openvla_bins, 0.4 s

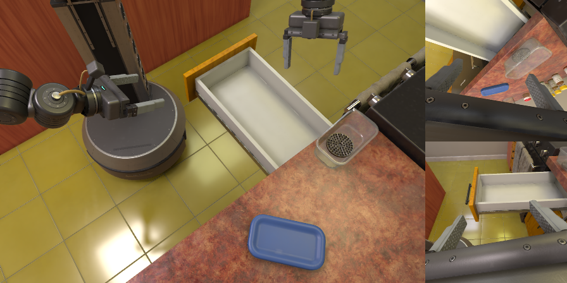R -162 -123 726, 74 -25 62, 63 59 -51, 110. L 241 -185 731, 9 83 56, 84 24 -48, 110. Camera 1594, -1 -44 -90

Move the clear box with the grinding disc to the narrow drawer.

139 130 141 147 146 140 255 145 150 106 152 139 140 255
